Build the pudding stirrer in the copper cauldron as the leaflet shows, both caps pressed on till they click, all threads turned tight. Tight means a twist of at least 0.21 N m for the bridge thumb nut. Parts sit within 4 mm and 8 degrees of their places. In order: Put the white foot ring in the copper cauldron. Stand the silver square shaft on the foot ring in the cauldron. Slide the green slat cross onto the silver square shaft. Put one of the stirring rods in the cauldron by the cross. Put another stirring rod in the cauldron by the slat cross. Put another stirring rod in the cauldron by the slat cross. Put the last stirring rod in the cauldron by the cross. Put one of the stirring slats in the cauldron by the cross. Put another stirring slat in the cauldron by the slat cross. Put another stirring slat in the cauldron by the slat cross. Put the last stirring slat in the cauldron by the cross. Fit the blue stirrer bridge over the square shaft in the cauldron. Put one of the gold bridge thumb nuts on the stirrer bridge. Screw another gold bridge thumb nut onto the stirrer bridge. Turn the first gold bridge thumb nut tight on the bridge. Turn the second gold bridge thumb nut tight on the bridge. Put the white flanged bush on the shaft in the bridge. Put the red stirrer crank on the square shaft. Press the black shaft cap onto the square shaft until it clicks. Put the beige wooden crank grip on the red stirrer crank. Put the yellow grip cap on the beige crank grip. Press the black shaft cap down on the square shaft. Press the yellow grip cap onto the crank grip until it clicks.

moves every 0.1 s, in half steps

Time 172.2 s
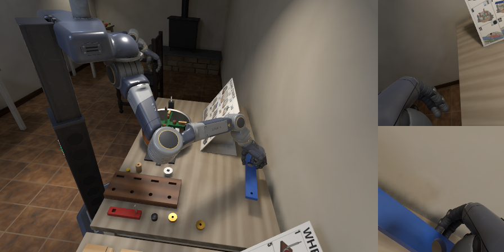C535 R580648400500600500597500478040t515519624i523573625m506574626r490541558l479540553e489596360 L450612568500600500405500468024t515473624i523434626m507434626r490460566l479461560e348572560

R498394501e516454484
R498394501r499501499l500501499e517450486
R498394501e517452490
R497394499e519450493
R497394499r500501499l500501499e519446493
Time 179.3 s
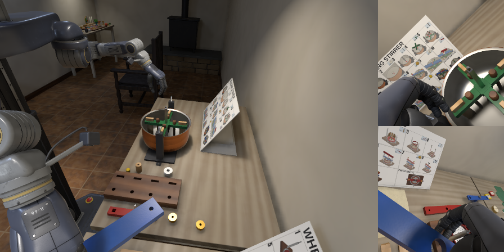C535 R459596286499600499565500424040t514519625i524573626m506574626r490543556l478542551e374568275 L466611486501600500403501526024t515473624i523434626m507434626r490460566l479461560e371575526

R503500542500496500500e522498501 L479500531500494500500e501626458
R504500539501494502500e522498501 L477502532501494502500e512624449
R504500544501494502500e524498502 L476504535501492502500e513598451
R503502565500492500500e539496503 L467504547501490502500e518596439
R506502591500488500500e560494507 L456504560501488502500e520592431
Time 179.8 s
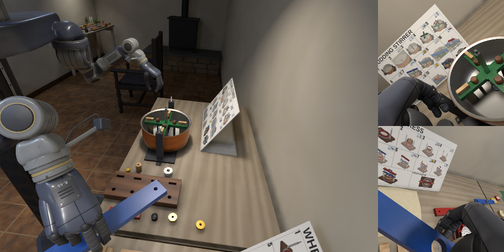C535 R461597300499600499570500428040t514519625i524573626m506574626r490543556l478542551e381568275 L459611495501600500402501518024t515473624i523434626m507434626r490460566l479461560e372606511

R512502604500488500500e573488511 L461506553500490500500e516562447
R511502607500488500500e578464515 L474504536500494500500e509532472
R510502605500486500500e576444521 L487500517501496502500e507512489
R509502603500486500500e579442528 L494500506
R509504603500488500500e584446537
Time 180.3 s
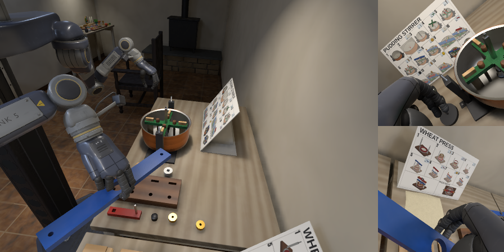C535 R465599329499600499578500438040t514519625i524573626m506574626r490543556l478542551e402558280 L453612504500600500401500513024t515473624i523434626m507434626r490460566l479461560e374615503

R509504603501488502500e586450550
R510504605501486502500e588470560
R512504604500486500500t502511498i499494499e584476565
R511504602500488500500e577466573
R511502602500488500500e572474581
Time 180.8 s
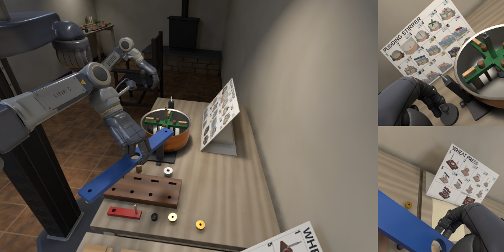C535 R469601358498600498585500447040t515519625i524573626m506573625r490543556l478542551e426547297 L454612504500600500401500513024t515473624i523434626m507434626r490460566l479461560e374615503

R507502604502486499500e566496582
R509504603502486499500e559506582
R510504601500488500500e553506587
R510504601500488500500t499512498e545504590
R508502602500486500500e537504587
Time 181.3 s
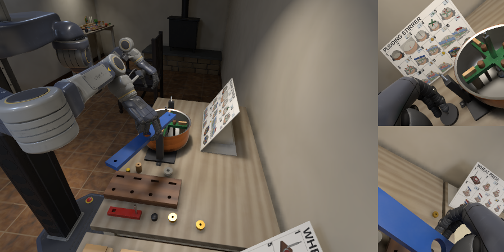C535 R472603386498600498591500458040t516519625i524573626m506573625r490543556l478542551e442547321 L454612504500600500401500513024t515473624i523434626m507434626r490460566l479461560e374615503

R508502602500486500500e530506591
R508504602502486499500e522508591
R510504601502486499500e515506590
R510504601502488499500e510508589
R510504601500488500500e504510595
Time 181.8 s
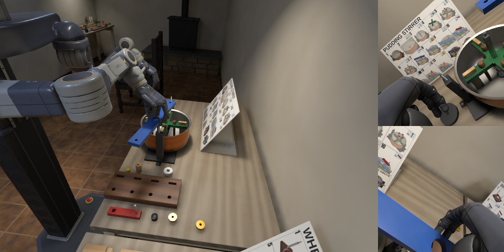C535 R475605413498600497595501469040t515519625i524573626m506573625r490543556l478542551e448549346 L454612504500600500401500513024t515473624i523434626m507434626r490460566l479461560e374615503

R508502602500486500500e497508592
R508502602502486499500e491510593
R510502601502488499500e485514594
R510504601502488499500e479522595
R509504599502486499500e472520588
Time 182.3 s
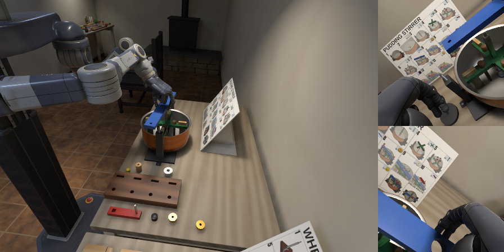C535 R479607444498600497598501482040t515519625i524573626m506573625r490543556l478542551e445553372 L454612504500600500401500513024t515473624i523434626m507434626r490460566l479461560e374615503

R509506592501488497500e465518587
R506508563501492497500e470512568
R503514533502494499500
R502508511
hold
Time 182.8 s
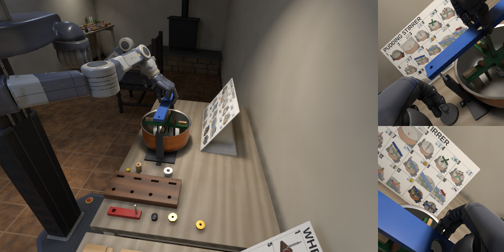C535 R481611460498600496599501489040t515519625i524573626m506573625r490543556l478542551e439557387 L454612504500600500401500513024t515473624i523434626m507434626r490460566l479461560e375615504

hold
hold
hold
hold
R497496495
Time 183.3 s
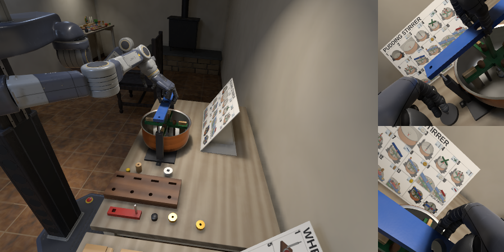C535 R481611460499600497599501489040t515519625i524573626m506573625r490543556l478542551e439557386 L454612504500600500401500513024t515473624i523434626m507434626r490460566l479461560e375615504

R498494492
hold
hold
hold
R496506500502500499500
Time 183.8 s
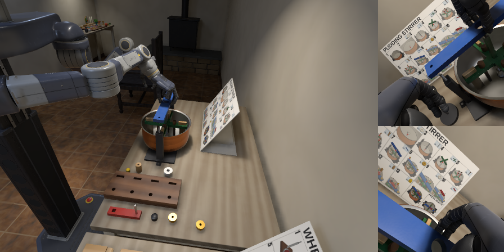C535 R481611459499600497599501489040t515519625i524573626m506573625r490543556l478542551e440557386 L454612504500600500401500513024t515473624i523434626m507434626r490460566l479461560e375615504

R495516499503500498500
R496526498
R496532498
R496528498
R496520498
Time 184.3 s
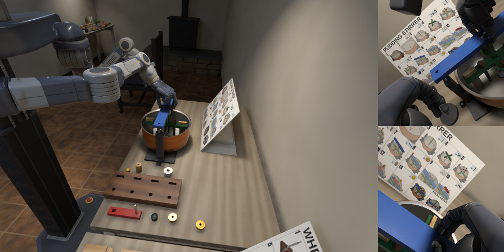C535 R481618460499600498599500489040t515519625i524573626m506573625r490543556l478542551e440561385 L454612504500600500401500513024t515473624i523434626m507434626r490460566l479461560e375615504

R496524498
R497530499
R497528499t501512498m500495499e495512507
R498518497e497504506
R497508499
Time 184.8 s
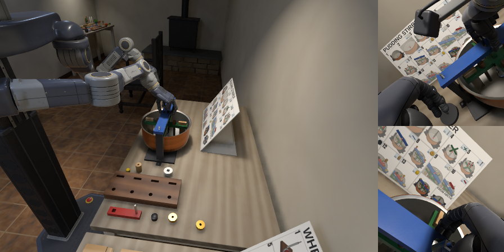C535 R481626460499600498599500489040t515519625i524573626m506574626r490543556l478542551e440564386 L454612504500600500401500513024t515473624i523434626m507434626r490460566l479461560e374615503

hold
hold
R497498499
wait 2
Rt501506499i500497499m500497499
Rt500499500i500499500m500499500
Rt500498500i500502500m500502500
Rt500497500i500503500m500503500
Rt500497500i500504500m500504500
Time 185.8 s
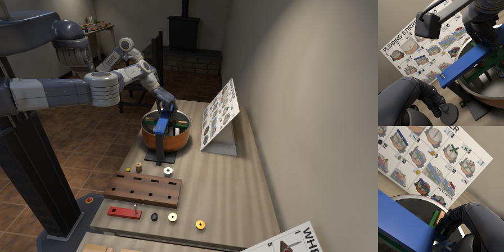C535 R481626460499600498599500489044t514517625i524575626m506576626r490543556l478542551e439564386 L454612504500600500401500513024t515473624i523434626m507434626r490460566l479461560e374615503

R496496498t500493500i500508500m500507500r500499502l500499501
R498482497t500495500i500506500r500497503l501497503
R498466492t501497500r500498506l500499504
R491448473500496500500r500499504l500499503
R482438448500490500500r500500503l500501504e530462436 Le501500502
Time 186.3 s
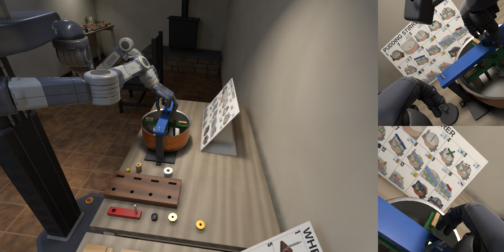C535 R480620458499600498600500491056t515511625i524583626m506582626r490540561l478540555e441561383 L454612504500600500401500513024t515473624i523434626m507434626r490460566l479461560e374615503

R475444424500488500500r500500502l501499504e535464413
R470460409500486500500r500500502l501499504e532474399
R469472402500486500500r500500502e524480394
R468478401500486500500r500500502e515482390
R466482402501486502500r500500502e506484390
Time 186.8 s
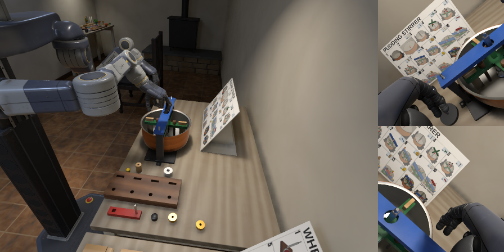C535 R473609434501600499600499503057t515511625i524583626m506582626r490540564l479539559e449553355 L454612504500600500401500513024t515473624i523434626m507434626r490460566l479461560e374615503

R465484400499486503500r500500502e497488395
R465484400498486501500e489490393
R468484401500486500500e479490392
R468484401501486502500e468490389
R465484400499486503500
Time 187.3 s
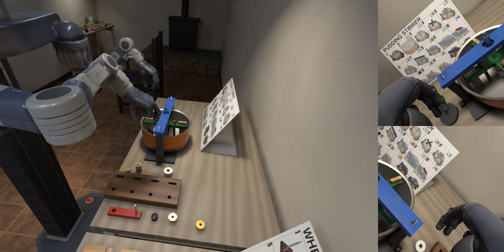C535 R464605407500600499599500517057t515511625i524583626m506582626r490540566l479539559e444550324 L454612504500600500401500513024t515473624i523434626m507434626r490460566l479461560e374615503

R466482402500486500500
R468484401500486500500e432502387
R468484401500486500500e416504387
R466484402500486500500e401508393
R466484402501486502500e386516402
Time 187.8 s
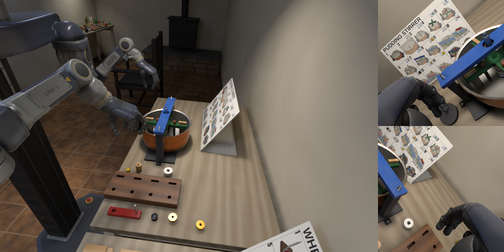C535 R455600380501600500595499530057t515511625i524583626m506582626r490540566l479539559e423551293 L454612504500600500401500513024t515473624i523434626m507434626r490460566l479461560e374615503

R468484401499488503500e373520412
R468484401500488500500e359528427
R469484402500486500500
R470484404500486500500
R471486410498488501500
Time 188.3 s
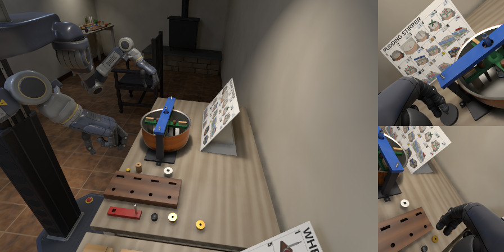C535 R447596354501600501591499542057t515511625i524583626m506582626r490540566l479539559e384561275 L453612504500600500401500513024t515473624i523434626m507434626r490460566l479461560e375615504

R477490432498490501500
R485494458e444516500
R493496481500498500500
R499498494
hold
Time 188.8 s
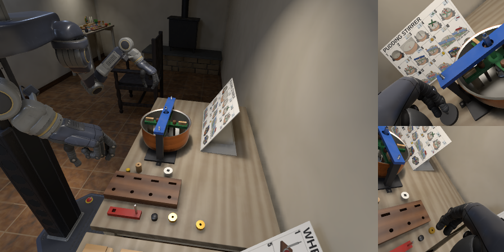C535 R443594343501600501589499546057t515511625i524583626m506583626r490540566l479539559e370566275 L454612504500600500401500513024t515473624i523434626m507434626r490460566l479461560e375615503

hold
hold
hold
R496500500
R497500502
R498500501
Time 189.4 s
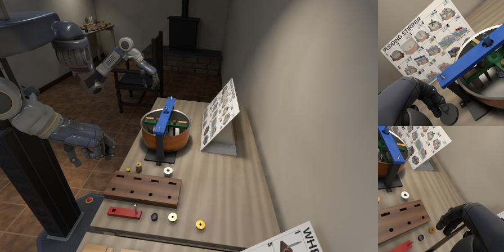C535 R443594343501600500589499546057t515511625i524583626m506583626r490540566l479539559e370566275 L453612504500600500401500513024t515473624i523434626m507434626r490460566l479461560e374615503

hold
hold
hold
L502498483500502500500t500508500i500492499m500492499e515510494
L509498463500504500500t500514500i500486499m500486499e530518487
L517498437500506500500i500488500
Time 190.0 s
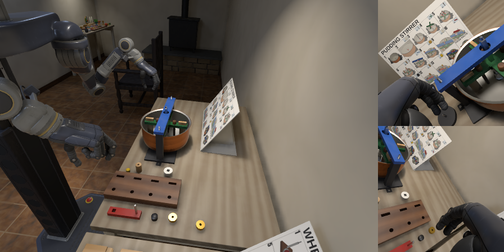C535 R443594343501600500589499546057t515511625i524583626m506583626r490540566l479539559e370566275 L455612500500600500401500514038t515479624i523427625m507427625r490460566l479461560e378617502

L523496413500508500500m500493500
L527496399500508500500
L528496396500508500500e543490514
L527496394500508500500e550484519
L528498396499510498500e564484514
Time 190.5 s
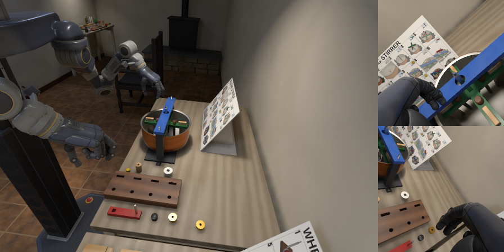C535 R443594343501600500589499546057t515511625i524583626m506583626r490540566l479539559e370566275 L462611473500600500402499522052t515487624i523420625m507420625r490460566l479461560e390616504

L528500396499510498500
L528500396500508500500
L528504396500508500500
L528508396499510498500
L526510397497510499500e578486471
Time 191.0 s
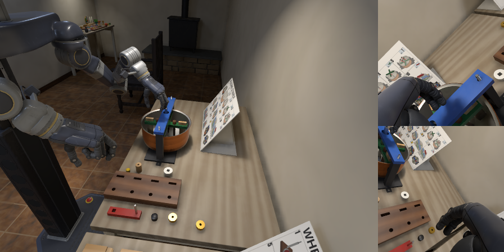C535 R443594343500600500589499546057t515511625i524583626m506583626r490540566l479539559e370566275 L470613444500600501405500530052t515487624i523420625m507420625r490460566l479461560e413612501

L527512399497508499500e578482467
L527516399499508498500
L527518399499510498500
L525526400499510498500
L526534402499510498500
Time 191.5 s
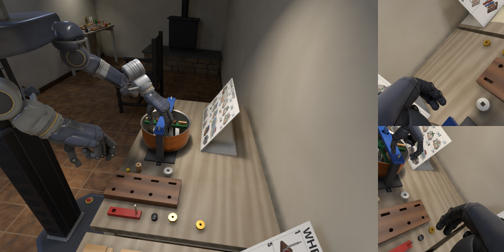C535 R443594343501600500589499546057t515511625i524583626m506583626r490540566l479539559e370566275 L478618415500600500408500538052t515487624i523420625m507420625r490460566l479461560e433608489

L527542406500510500500
L524546410500508500500
L525550412499508498500
L525552412499510498500
L525552412497510499500
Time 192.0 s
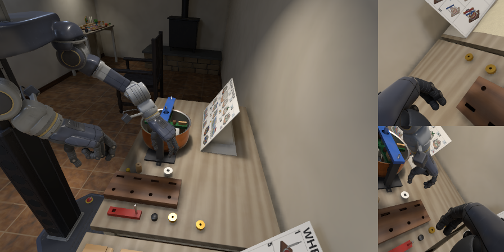C535 R443594343501600500589499546057t515511625i524583626m506583626r490540566l479539559e370566275 L484630392499600501411499546052t515487624i523420625m507420625r490460566l479461560e442608472

L525550412497508499500
L525550412499508498500
L527550411499510498500e519484433
L527550411497510499500e518480432
L526550413497508499500e513482426
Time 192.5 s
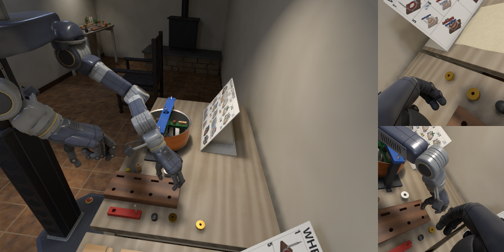C535 R443594343501600500589499546057t515511625i524583626m506583626r490540566l479539559e370566275 L492645363499600501416499554052t515487624i523420625m507420625r490460566l479461560e447605452

L525550416499508498500e507482420
L525548423499508498500e501480421
L516542452e494490446
L506534483497502499500e492500474
L503520501
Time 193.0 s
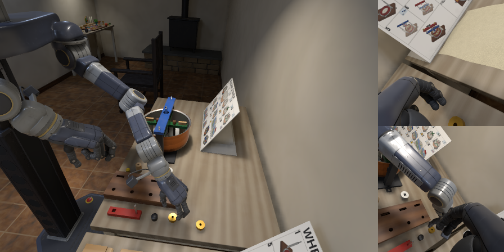C535 R443594343501600501589499546057t515511625i524583626m506583626r490540566l479539559e370566275 L497658346499600501419499559052t515487624i523420625m507420625r490460566l479461560e447601436

L500506504
hold
hold
hold
hold
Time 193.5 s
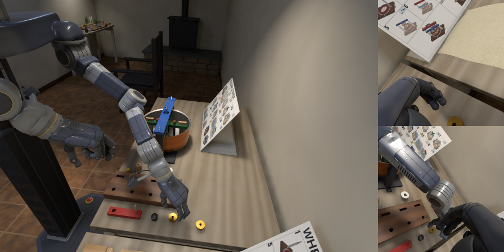C535 R443594343500600500589499546057t515511625i524583626m506583626r490540566l479539559e370566275 L497659346500600500419500559052t515487624i523420625m507420625r490460566l479461560e447602436

hold
L499498505
hold
hold
hold
L499518503t500494500i500505500m500505500
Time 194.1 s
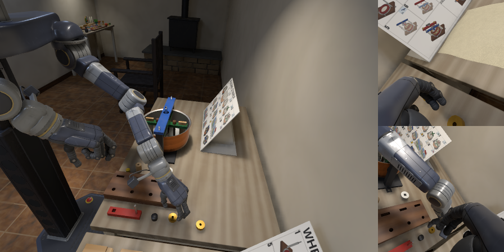C535 R443594343501600500589499546057t515511625i524583626m506583626r490540566l479539559e370566275 L497659347500600500419500559052t515487624i523420625m507420625r490460566l479461560e447602436

L500536504
L498540504i500505500m500505500
L499534503t500496500i500505500m500505500
L499522503t500496500i500505500m500505500
L498512504i500505500m500505500
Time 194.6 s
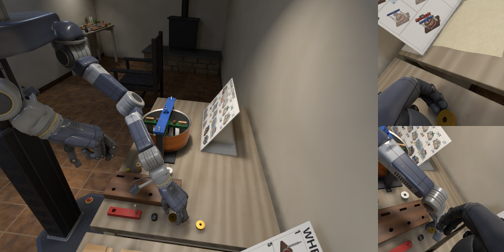C535 R443594343501600500589499546057t515511625i524583626m506583626r490540566l479539559e370566275 L497668347500600500419500559037t515480624i523428626m507428625r490460566l479461560e444604434

Lt500496500i500505500m500505500
Lt500496500i500506500m500505500
Lt500496500i500506500m500505500
Lt500496500i500506500m500505500
L498498501t500501500i500500499m500505500
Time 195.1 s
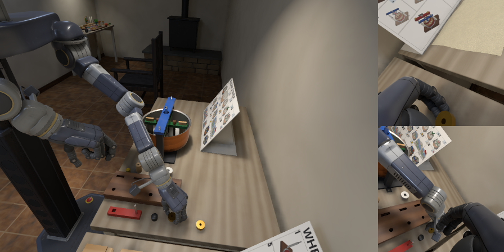C535 R443594343501600500589499546057t515511625i524583626m506583626r490540566l479539559e370566275 L497669347500600500419500559026t515476625i524435626m507435625r490460566l479461560e444604434

L498496501m500505500
L498490501t500495499i500504499m500501499
L499480503t501489498i500507499m500501499r500500498l500499498
L499464503t500491499i500505500m500499500r500500497l501500497
L497454502t501492499i499505499m500501500l501500497
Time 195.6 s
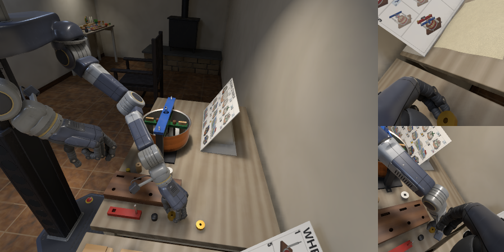C535 R443594343500600501589499546057t515511625i524583626m506583626r490540566l479539559e370566275 L497665347500600500419500559024t514475624i525435626m507437625r490460564l479461558e445604435

L497460502i499506499m500502499r500500497l501499497
L499474503t502492498i498507498m499503498r500500497l501500498
L498486501t502491498i498508498r500500497l500500498
Lt502490498r500500497l500500498
Ll500500498
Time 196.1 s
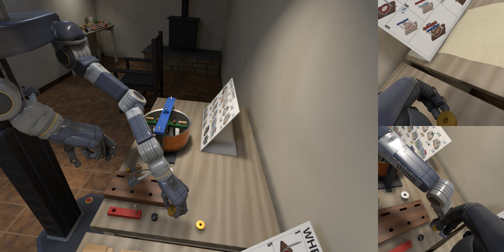C535 R443594343501600500589499546057t515511625i524583626m506583626r490540566l479539559e370566275 L497659347500600500419500559023t514475624i523435626m506438624r490460560l479461554e446602436

Lr500499497l500499498
Rt500502500i500498500m500498500 L499496505
R499502503t500504500r500500499 L497490518499498498500e506498518
R504504502t500502500r500501500 L495482535499496498500m501501500r499499499l500499499e507504535
R506504503t500504499i500498499m500497499 L493466560498492501500
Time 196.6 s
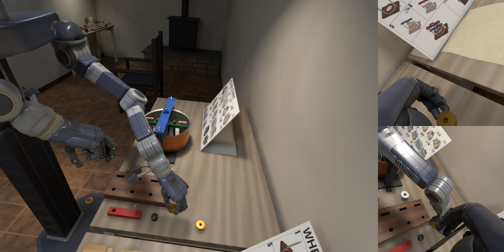C535 R443595343500600500589499546053t515513625i524581626m506581626r490540566l479539559e370566275 L497657349500600500419501558023t514475624i523435626m506438624r490459557l479460552e447603440

R506504503t499500500i500499500m500500499 L491454581497490502500
R509506504498502501500t500499500 L492448595497488502500r500499499l500499499
R516514504498504501500 L490446598497488502500
R542532501500506500500r500499500 L490444598497488502500e486510575
R568552498500510500500 L490444596497488502500e484506572
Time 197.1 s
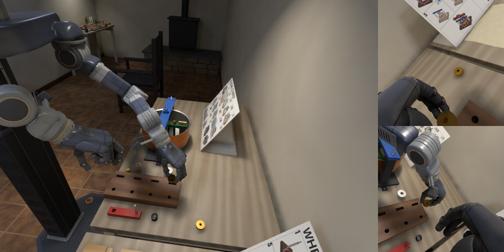C535 R450599343500600500590500543052t515513624i524580626m506581625r490541566l479539559e375567275 L495643375500600496413502548023t514474624i523435626m507437625r490458556l478458551e444608462

R580562498500512500500 L490446596498488501500e480506565
R583564500499514498500 L490446598498488501500e475506561
R583562500499514498500 L490446598497488502500e474504559
R583562500499514498500 L490446598497488502500e474502554
R584564498499514498500 L490446598498486501500e473502553
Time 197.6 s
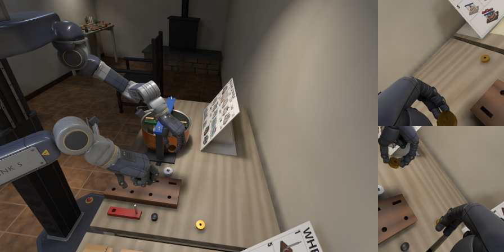C535 R473617342499600500595501532052t515513624i524580626m506581625r490540566l479539559e393574278 L493628401500600492407503538023t514474624i523435626m507437625r490458556l478458551e436610479

R584564498501514497500 L488450599498488501500e471500549
R584564498501512497500 L489456601497488502500i499509498r500499500e464500551
R585564499499512498500 L490460603497488502500e461500548
R585564499499514498500 L489466605497488499500e456502544
R584562498499514498500 L488470606497488499500e454504540
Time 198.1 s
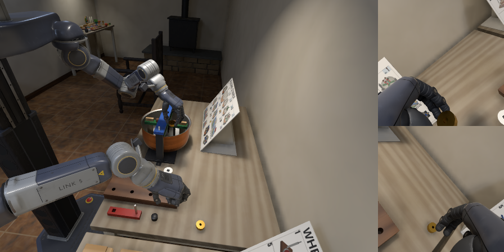C535 R497636341499600500598501520052t515513624i524580626m506581625r490540566l479539559e409582287 L491617428501599489404504526023t514474624i524436626m507437625r490457556l478458551e425611493

R584562498499514498500 L488472606497488502500e455502538
R586562497501514497500 L489472605497488502500e456500532
R583562496501514497500 L489476605497486499500e455500530
R574560496501512497500 L488480606497486499500
R548548500501508497500 L488486606497488499500
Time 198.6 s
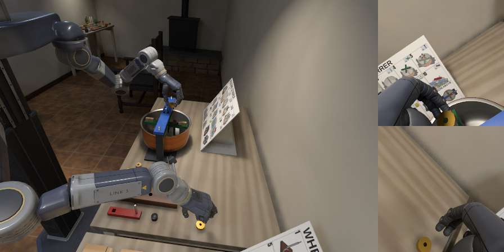C535 R520653340499600500600501509052t515513624i524580626m506581625r490540566l479539559e424588302 L489610458503599486401505514023t514474624i524436626m507437625r490457556l478458551e412612502

R521536500 L488492606497488499500
R503518498 L486496607497488499500t503490498i499509497
L486498607497488499500e461498516
L488502604497488499500e465494516
L490502598497488499500e472494512
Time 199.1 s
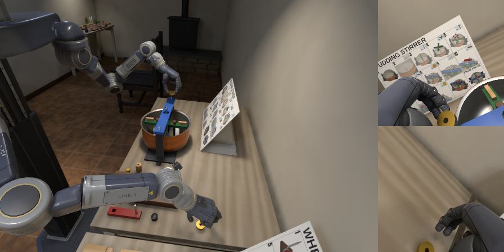C535 R522658340500600500600500507052t515513624i524580626m506581625r490540566l479539559e426591305 L486610488505598483400506502023t515475625i524436626m507437625r490457556l478458551e400613506

L492508569499492498500
L495512535500496500500m499500500
L497508511
L497502502
R499498498 L497498499m500503499
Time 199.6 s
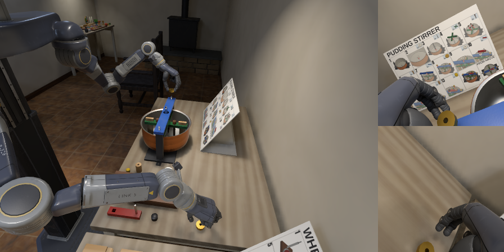C535 R522659340500600500600500507052t515513624i524580626m506581625r490540566l479539559e426591305 L485612498506598482400506498023t515475624i524436626m506437625r490457556l478458551e397613506

hold
hold
hold
L498498497
L497498495
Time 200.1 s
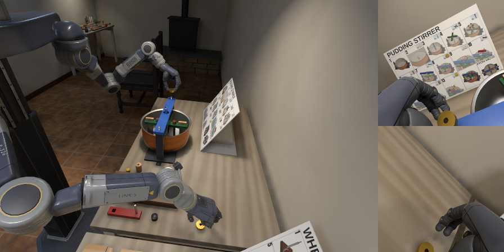C535 R523658340500600500600500507052t515513624i524580626m506581625r490540566l479539559e426591305 L485612498506598482400506498022t515475625i524436626m506438624r490457556l478458551e397613506

hold
hold
hold
L498508497503500498500
L497518495505500497500
L495522496505500497500
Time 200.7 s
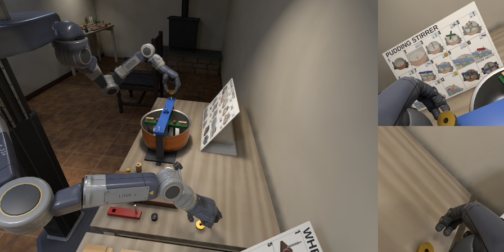C535 R523658340500600500600500507052t515513624i524580626m506581625r490540566l479539559e426591305 L485615497507599485400507498022t515475625i524436626m506438624r490457556l478458551e396615504

L496520498
L497520499
L499518498
L499516498
L497514499502506499500
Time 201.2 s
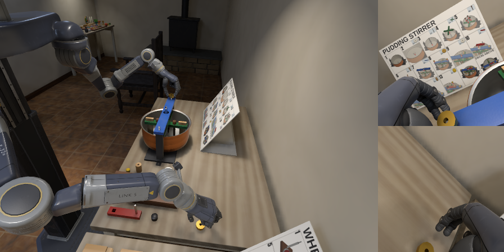C535 R523658340500600500600500507052t515513624i524580626m506581625r490540566l479539559e426591305 L485620497508599485400508499022t515475625i524436626m506438624r490457556l478458551e394618501

L497508499504544495500
L497502499507586489500t503490498m500501500
L496498498507604484500e523458544
L496498498505600485500
L496498498504562491500
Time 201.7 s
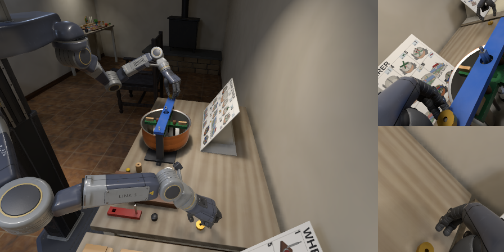C535 R523659340500600500600500507052t515513624i524580626m506581625r490540566l479539559e426591305 L486621497507599486428515568023t516474624i525434626m506438625r490457556l478458551e399611508

L495498499501522495500
hold
hold
R497518499t500504500i500496500m500496501 Lt501494499i498508498
R498536501t500505500i500495500 L496496500t500498500i499503500m500501500
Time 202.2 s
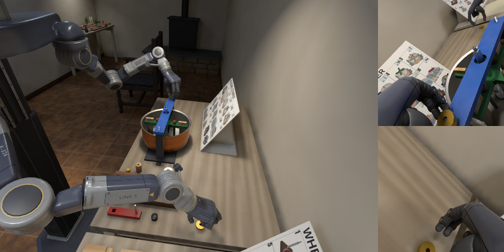C535 R523662340500600500600500507049t515515624i524578626m506579625r490540566l479539559e426592306 L485621497508599486431516571023t516474624i524434626m506437625r490457556l478458551e400610509

R497540502t500505500i500495500m500495500e506512518 Lt500501500i500499500m500499500
R497534499t500504500i500494500m500495500 Lt500502500i500498500m500498500
R497522499t500504500i500494500m501494500 Lt500504500i500497500m500497500
R497512499t500504500i500494500 L496496498501500502500t501505500i500497500m500496500
Rt500504500i500494500m500495500 L498492497504500502500t500509500i500490499m500487499r500502503l500502503
